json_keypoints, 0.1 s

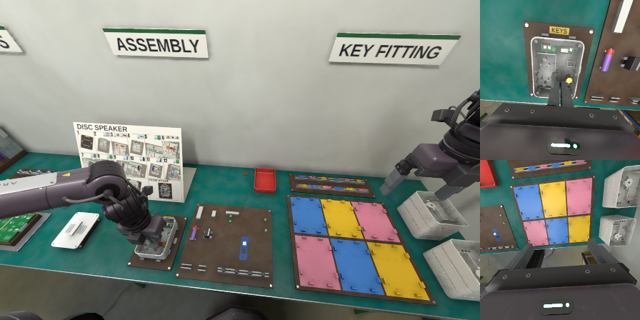R 413 -356 305, 0 0 -100, 0 -100 0, 110. L 329 303 61, 0 0 -100, 1 -100 0, 3. Base. Camera 135 9 646, 70 8 -71, 11 -99 0
{"right": {"points": [412.7, -356.2, 425.3, 412.6, -291.2, 305.4, 412.5, -421.2, 305.3]}, "left": {"points": [329.3, 303.8, 181.1, 329.4, 292.1, 61.1, 329.1, 314.6, 61.0]}, "base": [0.0, 0.0, 0.000]}

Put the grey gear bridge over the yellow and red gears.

{"right": {"points": [413.1, -356.0, 425.2, 412.8, -291.0, 305.3, 412.7, -421.0, 305.2]}, "left": {"points": [330.3, 303.9, 176.5, 330.3, 293.4, 56.5, 330.1, 313.4, 56.4]}, "base": [0.2, 0.0, 0.000]}
